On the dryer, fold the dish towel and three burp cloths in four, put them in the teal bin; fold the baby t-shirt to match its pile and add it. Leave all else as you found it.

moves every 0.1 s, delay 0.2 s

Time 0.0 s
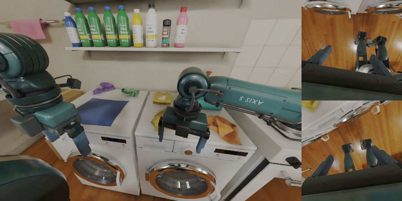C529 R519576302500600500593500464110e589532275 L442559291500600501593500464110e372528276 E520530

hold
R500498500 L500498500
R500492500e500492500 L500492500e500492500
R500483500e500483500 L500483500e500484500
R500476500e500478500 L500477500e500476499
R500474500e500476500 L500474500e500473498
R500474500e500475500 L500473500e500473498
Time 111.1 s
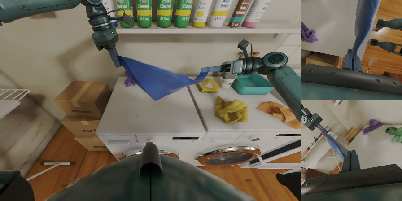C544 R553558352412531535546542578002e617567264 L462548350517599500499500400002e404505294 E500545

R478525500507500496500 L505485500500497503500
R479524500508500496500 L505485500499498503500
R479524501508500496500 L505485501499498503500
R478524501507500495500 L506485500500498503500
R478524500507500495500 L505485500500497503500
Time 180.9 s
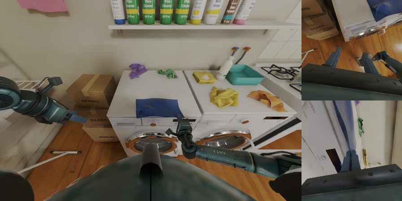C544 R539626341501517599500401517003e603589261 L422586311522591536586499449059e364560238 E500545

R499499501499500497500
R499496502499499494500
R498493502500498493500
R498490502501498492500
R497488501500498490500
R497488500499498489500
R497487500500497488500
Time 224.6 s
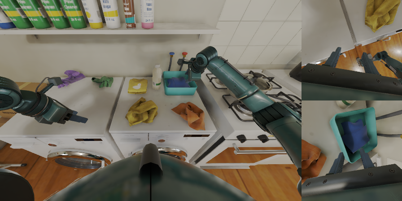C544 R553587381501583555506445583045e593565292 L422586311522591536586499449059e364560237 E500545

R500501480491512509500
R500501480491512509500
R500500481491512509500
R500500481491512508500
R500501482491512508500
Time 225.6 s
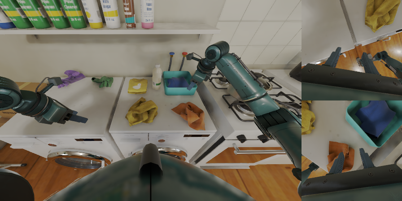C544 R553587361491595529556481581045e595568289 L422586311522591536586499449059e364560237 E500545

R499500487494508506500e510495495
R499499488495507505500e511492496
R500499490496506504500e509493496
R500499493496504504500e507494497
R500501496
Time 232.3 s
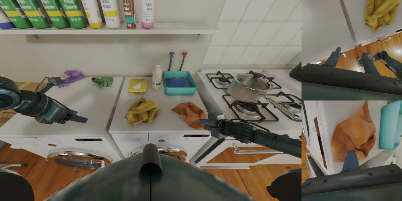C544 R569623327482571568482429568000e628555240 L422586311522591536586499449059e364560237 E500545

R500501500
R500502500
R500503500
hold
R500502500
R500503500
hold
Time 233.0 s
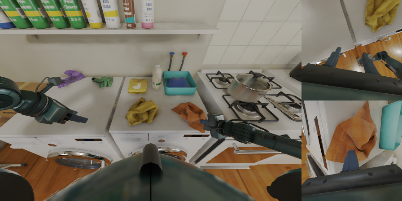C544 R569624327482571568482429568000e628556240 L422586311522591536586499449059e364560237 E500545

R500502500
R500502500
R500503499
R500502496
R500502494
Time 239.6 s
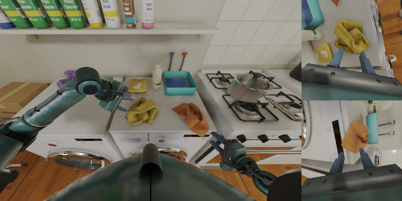C544 R572622303477541588490409540044e630543232 L470588330532587538450550429046e390574283 E500545

L530513510502506499500
L530515510502505498496
L530515510502504498500
L529515510502504498500
L529514509502504497500
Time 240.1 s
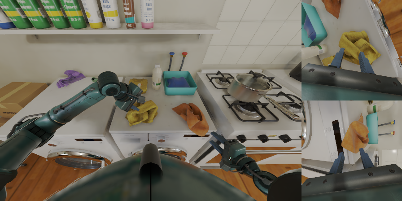C544 R572622303477541588490409540044e630543232 L485594335537585537441553439042e400577288 E500545

L529514509502505497497
L528513509502504498500
L527513509502504498500
L526512509502504498500
L525512508502504498500
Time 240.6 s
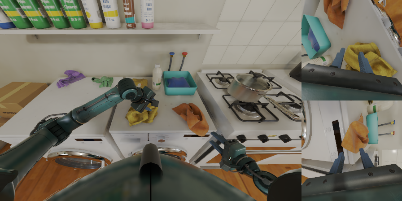C544 R572622303477541588490409540044e630543232 L500602340543582537438557446039e411581291 E500545

L524511508501504498500
L524512508501504498497
L523511507502503498500
L521510507502503499500
L520509506501503499500
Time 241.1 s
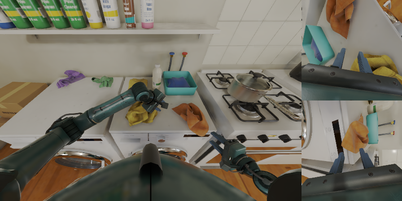C544 R572622303477541588490409540044e630543232 L514608344549580535436560452036e420584293 E500545

L519509506501503498500
L517509506501503498500
L516508506501503499500
L515507505501502499500
L514506504501502499500
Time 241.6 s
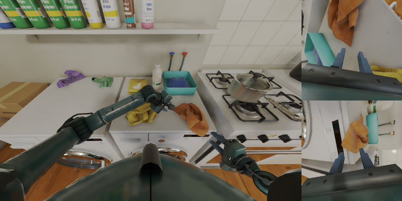C544 R572622303477541588490409540044e630543232 L524613347553578534435563457036e429585294 E500545

L512506503501502499500
L510504503
L506503502
hold
hold
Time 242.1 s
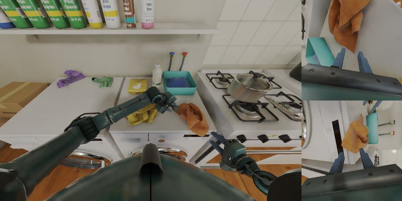C544 R572622303477541588490409540044e630543232 L530616349555577534435564460036e435585295 E500545

hold
L499502501
L498505502
L498507503
L498507503
L498506503
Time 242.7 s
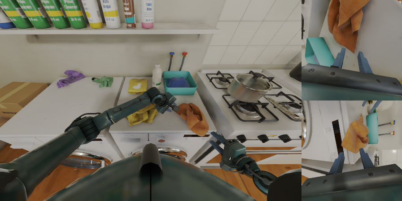C544 R572622303477541588490409540044e630543232 L530618350555577534435564460036e435585295 E500545

L498506503
hold
L500502500
hold
hold
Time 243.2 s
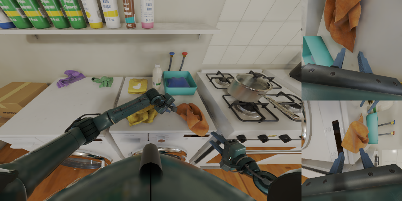C544 R572622303477541588490409540044e630543232 L529621351555577534435564460036e435586294 E500545

hold
L500500500
L500501500
L500501500500501500500
L500502500
hold
L500501500
L500501500
hold
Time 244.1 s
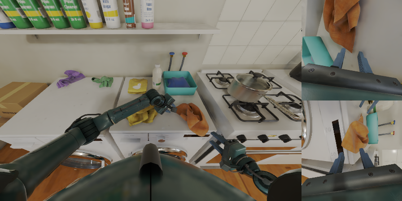C544 R572622303477541588490409540044e630543232 L529621351555577533434564460036e435586294 E500545

L500502500
hold
hold
L500501500
L502501501
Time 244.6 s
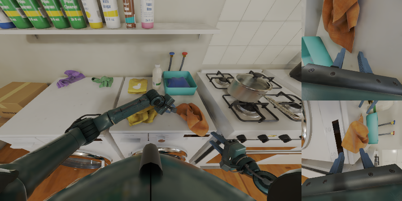C544 R572622303477541588490409540044e630543232 L529622351555577533434564460036e435586294 E500545

L504502503
L506502504
L506502504
L507501504
L506501504
L507501504
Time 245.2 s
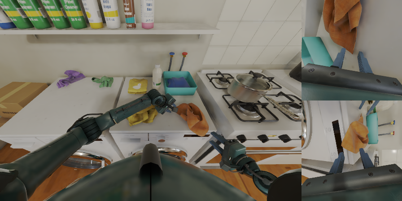C544 R572622303477541588490409540044e630543233 L531622352555577533434564460036e437585295 E500545

L506501504
L506500504
L506501504
L506501504
L506500503
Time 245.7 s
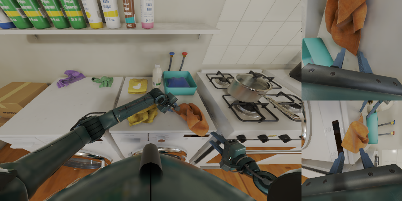C544 R572622303477541588490409540044e630543232 L534622354555577533434564460036e440584296 E500545

L506501504
L506501503
L504501502
hold
hold
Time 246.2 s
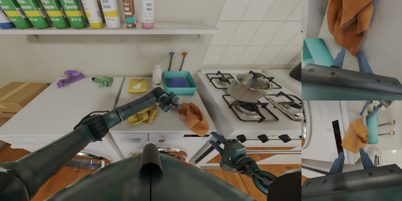C544 R572622303477541588490409540044e630543233 L536622356555577533434564460036e444583296 E500545

L502502502496500506503
L504503503492500512506
L504504504491499516500
L503504504491499516500
L503504503490500516500
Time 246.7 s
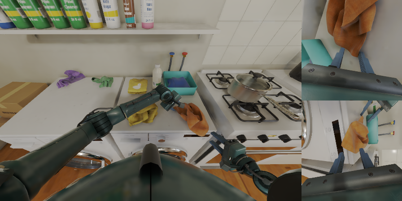C544 R572622303477541588490409540044e630543233 L538622356548583529429556457042e450579298 E500545

L503504501490501515500
L502503499492500513500e544463495
L499501500
hold
hold
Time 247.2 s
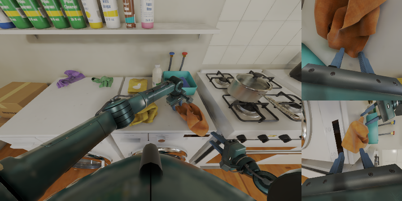C544 R572622303477541588490409540044e630543232 L539624356523597513418526450042e472563298 E500545

L500500501500500500500
hold
L500500500
hold
hold
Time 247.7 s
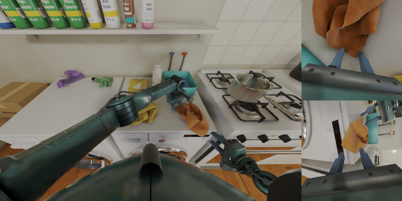C544 R572622303477541588490409540044e630543232 L539624357521597513417524449042e474560298 E500545

hold
hold
L500502500
L500503500
L500503499
L500503499500500500494
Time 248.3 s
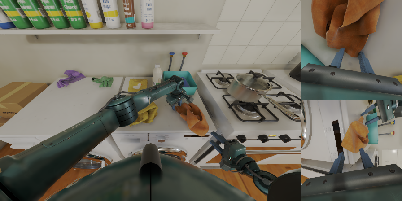C544 R572622303477541588490409540044e630543232 L538624357521597513418525449042e474561298 E500545

hold
L500502499500500500491
L500502499
L499501500500500500494
L499502499
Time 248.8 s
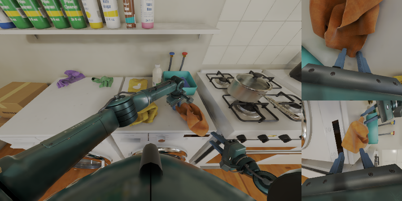C544 R572622303477541588490409540044e630543232 L538625357520597513417524449030e474561298 E500545

L498501500500500500495
L498502499
L499501499500500500492
L499502499
L498502499500500500494
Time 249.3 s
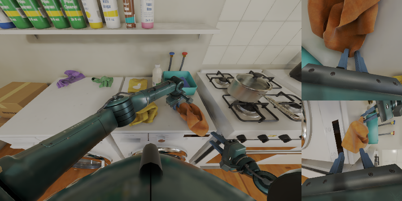C544 R572622303477541588490409540044e630543232 L537625356520597513417524449015e472562299 E500545

L497502499500500500494
L497501499
L498502499
hold
L500503500
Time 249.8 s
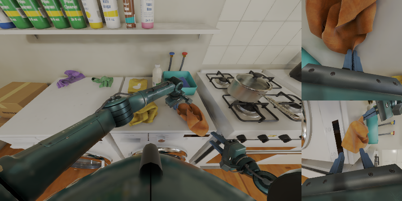C544 R572622303477541588490409540044e630543232 L537626356521597513417524449003e470563299 E500545

hold
hold
R500498500501499500500 L499498499500500499500
R500497500 L499492499500499498500
R499495500502498501500 L498486498501498498500
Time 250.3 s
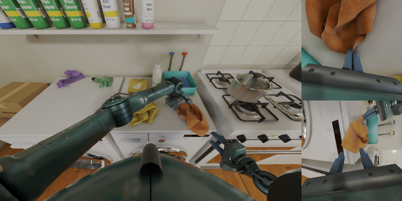C544 R572622303477541588490409540044e630543233 L537626356521597513417524449003e470563299 E500545

R499494500502498501500 L499482498502498498500
R499494499503498501500 L499480498502499497500
R498494499503498501500 L498478498502499497500
R498493499503498501500 L498476498502498496500
R498492500502498502500 L498474498502497496500
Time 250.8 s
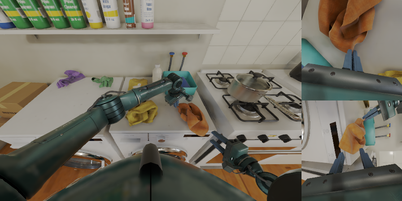C544 R572619302473537589490407536044e630541232 L536617355525596516420529448003e462564302 E500545

R498491500500498506500 L496472498503496498500
R498489500497499511500 L494471499505496499500
R497487500495499514500 L492470499506495499500
R497487500494499515500 L492469499506494499500
R497487500493499516500 L492468499506494499500
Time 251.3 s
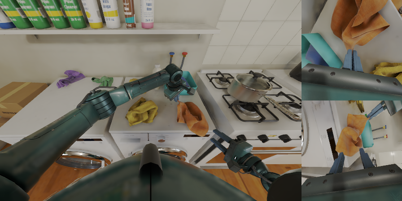C544 R571614302467534588500407536044e630537232 L534603354528593524425537445003e454562305 E500545

R497486500493499516500 L492467499506494499500e488484506
R497485500493499517500 L491466500506494499500e489485505
R496485499493499517500 L491465499506494500500e492485504
R496485500493499518500 L491465499506494500500
R496485500493499518500 L491464499506494499500
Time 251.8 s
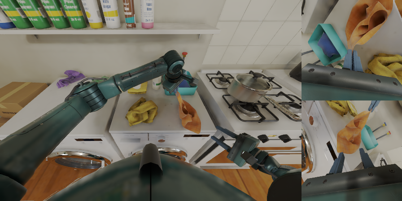C544 R569607302455533583525416547044e629527232 L529585354526589538432545442003e447555308 E500545

R497485500493499518500 L490465499506494499500
R497485500494498518500 L490464500507494499500
R497485501494499517500 L490464501507493500500
R496486502493499517500 L490464502506493501500
R496487502493499517500 L489464503505493502500
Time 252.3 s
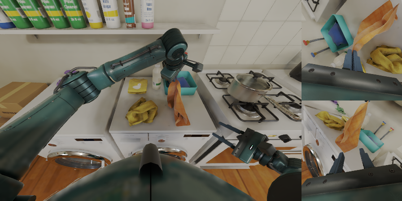C544 R567599302443526578548434557044e628521231 L524566353523583551440553440003e443547310 E500545

R496487502493499517500 L489465503505493502500
R496487502494499516500 L490466503505493501500
R496487502494499515500 L490466502505494501500
R497488502494499515500 L490468502504494501500
R497489503495499515500 L490469502504494501500
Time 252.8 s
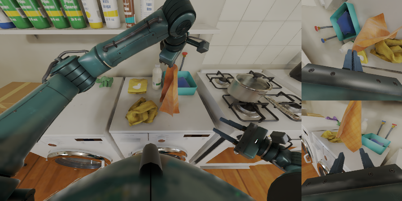C544 R565592303435517574564458565044e627518232 L518547354514578561446557438003e444537310 E500545

R497489503495499514500 L491471503504494501500
R497489502495499513500 L491472502504494501500
R497490501495499511500 L492475502504495501500
R498491502496499510500e499496508 L493477502504496501500e498478496
R499492501496500509500e495488522 L494480502503496501500e496475494
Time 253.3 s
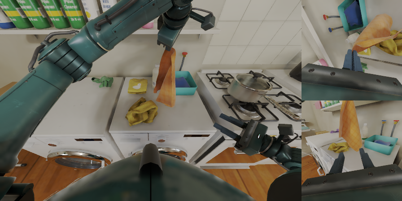C544 R563586304431507572570482569044e627518233 L514531355505574567452561437003e445527309 E500545

R499494501497500509500e491483536 L493481501503496501500e498479495
R497495501497499508500e488484540 L494484501502497500500e499485496
R497496502498499506500e487487537 L496487501502498500500e499486497
Re492493523 L498492501
R500499500500500501500 L499497500500499500500
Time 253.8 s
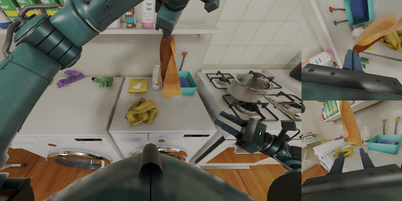C544 R563582305429501571571498571044e624512246 L510521356500570571455564437003e444516307 E500545

hold
R500500500 L501501500500500500500
hold
L500500500
hold
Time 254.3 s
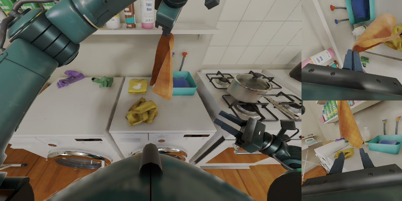C544 R562581305429500571571500571044e622510252 L510520356499570572456564437003e444514306 E500545

hold
hold
hold
hold
hold
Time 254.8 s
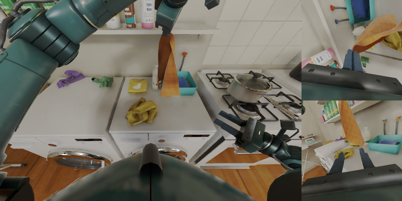C544 R562582305429500571571500571044e622511252 L510520356499570572456564437003e444514306 E500545

hold
hold
hold
hold
hold
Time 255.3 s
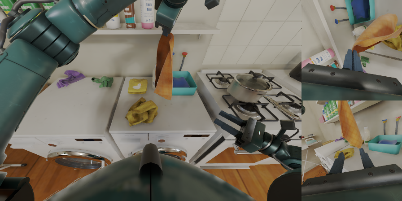C544 R562582305429500571571499571044e622511252 L510520356499570572456564437003e444514306 E500545

hold
hold
hold
hold
hold
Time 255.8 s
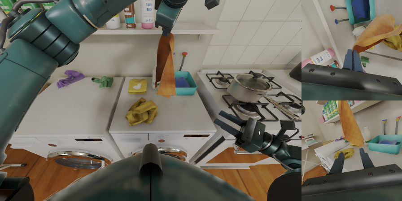C544 R562582305429500571571500571044e622511252 L510520356499570572456564437003e444514306 E500545

hold
hold
hold
hold
hold
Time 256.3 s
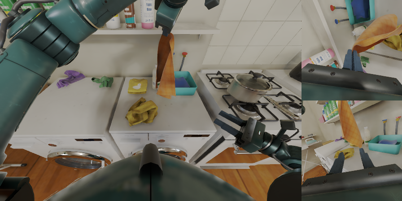C544 R562582305429500571571500571044e622511252 L510520356499570572456564437003e444514306 E500545

hold
hold
hold
hold
hold
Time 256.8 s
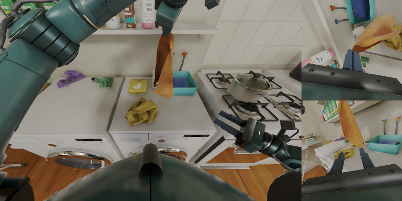C544 R562582305429500571571500571044e622511252 L510520356499570572456564437003e444514306 E500545

hold
hold
hold
hold
hold
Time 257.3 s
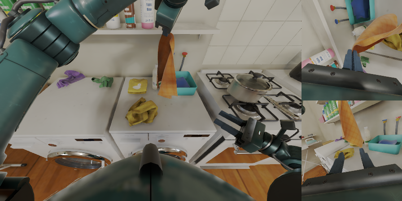C544 R562582305429500571571500571044e622511252 L510520356499570572456564437003e444514306 E500545

hold
hold
hold
hold
hold
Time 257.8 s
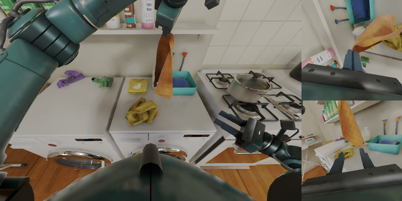C544 R562582305429500571571500571044e622511252 L510520356499570572456564437003e444514306 E500545

hold
hold
hold
hold
hold
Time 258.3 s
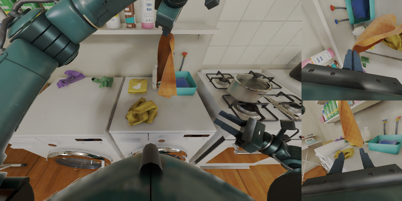C544 R562582305429500571571500571044e622511252 L510520356499570572456564437003e444514306 E500545

hold
hold
hold
hold
hold
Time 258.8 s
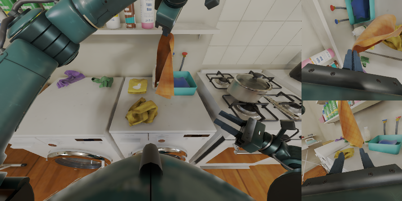C544 R562582305429500571571500571044e622511252 L510520356499570572456564437003e444514306 E500545

hold
hold
hold
hold
hold
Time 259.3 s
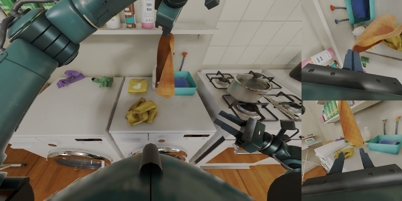C544 R562582305429500571571500571044e622511252 L510520356499570572456564437003e444514306 E500545

hold
hold
hold
hold
hold
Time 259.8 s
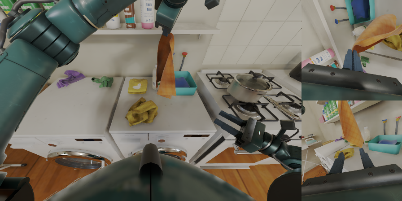C544 R562582305429500571571500571044e622511252 L510520356499570572456564437003e444514306 E500545

hold
hold
hold
hold
hold
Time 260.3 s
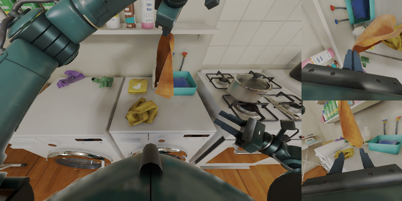C544 R562582305429500571571500571044e622511252 L510520356499570572456564437003e444514306 E500545

hold
hold
hold
hold
hold
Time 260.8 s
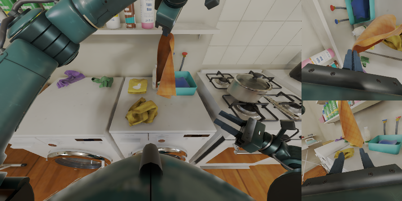C544 R562582305429500571571500571044e622511252 L510520356499570572456564437003e444514306 E500545

R493499504
R485497508500499500503
R478495512499498500500
R473493515499498500500
R469492517500497500500e504513502
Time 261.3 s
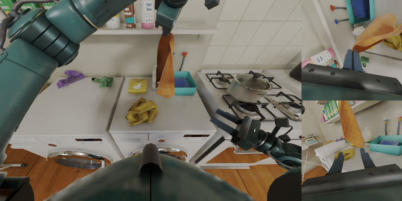C544 R558581308429500570570500571047e623512251 L510520356499570572456564437003e444514306 E500545

R467492518500497500500e504518504
R465492519500497500500e503520509
R465491519500497500503e499516516
R468492518e493507525
R470493516500498500500
